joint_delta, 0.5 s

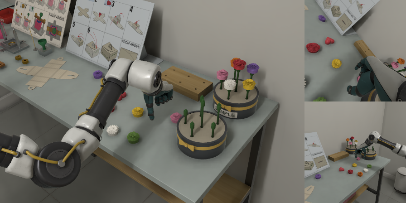R joints 26 46 85 49 -72 -8, 536 -498 59, 0 0 -100, 100 8 0, 37, tips 15 11 125, 15 83 126, 6 44 74, -10 40 66, -22 39 59. Torso joints 302. Base. Camera -220 -827 725, 72 32 -61, 37 -93 -5

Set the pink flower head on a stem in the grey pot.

R595459393371493584499t500500500i500500500m500500500r500500500l500500500 B500500500
